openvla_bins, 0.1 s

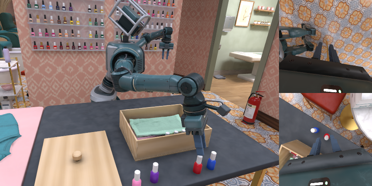R 196 174 584, 22 95 21, -46 29 -84, 32. L 209 -290 1510, -5 93 36, 100 6 1, 23. Base. Camera 457, 6 -93 -36

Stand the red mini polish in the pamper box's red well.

127 128 128 128 128 128 74 128 128 128 128 128 128 54 128 128 128
